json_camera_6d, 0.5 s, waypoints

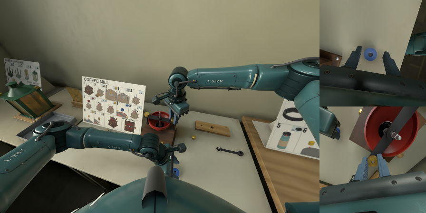R 65 60 499, 0 75 66, -50 -57 65, 23. L 71 273 460, 50 70 51, -15 65 -74, 53. Base. Head -2 41. Camera 558, 0 -75 -66
{"right": {"position": [0.065, 0.060, 0.499], "rotation": [-0.865, 0.335, -0.373, -0.502, -0.572, 0.649], "gripper": 0.023}, "left": {"position": [0.071, 0.273, 0.460], "rotation": [0.855, -0.293, -0.429, -0.150, 0.651, -0.744], "gripper": 0.053}, "base": [0.000, 0.000, 0.000], "head": [-0.031, 0.719]}

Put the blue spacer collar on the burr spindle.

{"right": {"position": [0.068, 0.061, 0.498], "rotation": [-0.791, -0.399, 0.463, 0.611, -0.526, 0.591], "gripper": 0.014}, "left": {"position": [0.071, 0.273, 0.460], "rotation": [0.855, -0.292, -0.428, -0.150, 0.651, -0.744], "gripper": 0.053}, "base": [0.000, 0.000, -0.001], "head": [-0.030, 0.719]}
